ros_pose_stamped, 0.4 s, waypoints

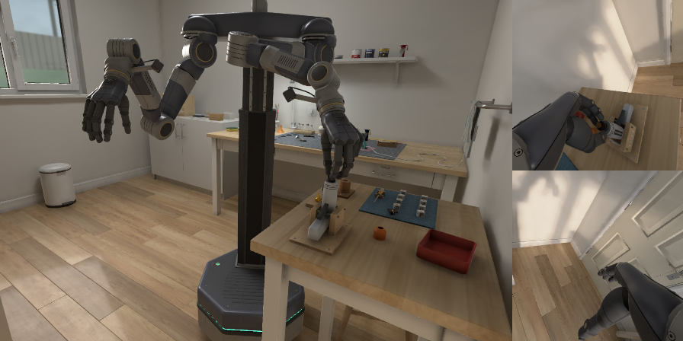R 473 -339 212, 0 0 -100, 100 0 0, 96, tips 15 -12 123, 21 106 124, 4 106 125, -13 107 122, -28 104 102. L 540 201 150, -1 0 -100, -95 -30 1, 18, tips 14 -29 124, 23 -62 125, 6 -63 124, -10 -43 56, -22 -42 51. Base. Camera 1178 45 335, -96 -3 -28, -4 100 3
right_pose: {position: {x: 0.4728, y: -0.3393, z: 0.2118}, orientation: {x: -0.707, y: -0.707, z: 0.000, w: 0.002}}
right_gripper: {position: 0.0960}
right_thumb: {thumb_x: 0.0149, thumb_y: -0.0120, thumb_z: 0.1231}
right_index: {index_x: 0.0211, index_y: 0.1056, index_z: 0.1242}
right_middle: {middle_x: 0.0040, middle_y: 0.1063, middle_z: 0.1253}
right_ring: {ring_x: -0.0125, ring_y: 0.1067, ring_z: 0.1216}
right_little: {little_x: -0.0281, little_y: 0.1044, little_z: 0.1022}
left_pose: {position: {x: 0.5400, y: 0.2010, z: 0.1504}, orientation: {x: 0.807, y: -0.590, z: -0.005, w: 0.004}}
left_gripper: {position: 0.0180}
left_thumb: {thumb_x: 0.0145, thumb_y: -0.0294, thumb_z: 0.1240}
left_index: {index_x: 0.0232, index_y: -0.0622, index_z: 0.1245}
left_middle: {middle_x: 0.0057, middle_y: -0.0627, middle_z: 0.1243}
left_ring: {ring_x: -0.0101, ring_y: -0.0429, ring_z: 0.0559}
left_little: {little_x: -0.0220, little_y: -0.0419, little_z: 0.0512}
base: {forward: 0.0000, left: 0.0000, turn_left: 0.000}

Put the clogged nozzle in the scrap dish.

right_pose: {position: {x: 0.4727, y: -0.3393, z: 0.2119}, orientation: {x: -0.707, y: -0.707, z: 0.000, w: 0.002}}
left_pose: {position: {x: 0.5412, y: 0.2005, z: 0.1511}, orientation: {x: 0.570, y: -0.822, z: -0.004, w: 0.000}}
left_gripper: {position: 0.0198}
left_thumb: {thumb_x: 0.0142, thumb_y: -0.0297, thumb_z: 0.1240}
left_index: {index_x: 0.0232, index_y: -0.0634, index_z: 0.1250}
left_middle: {middle_x: 0.0057, middle_y: -0.0642, middle_z: 0.1253}
left_ring: {ring_x: -0.0100, ring_y: -0.0406, ring_z: 0.0639}
left_little: {little_x: -0.0215, little_y: -0.0402, little_z: 0.0570}
base: {forward: 0.0001, left: -0.0001, turn_left: 0.000}
